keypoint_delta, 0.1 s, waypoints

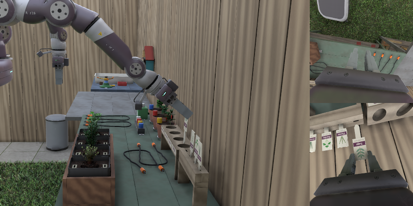R 112 239 1098, 76 64 11, -13 -1 99, 38. L -458 232 1661, 0 100 1, -13 -1 99, 24. Base. Camera 495, 1 19 98, 100 -4 0

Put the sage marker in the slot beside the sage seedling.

R443459493501500505501500496 L499500500501500499501499499 B500500500
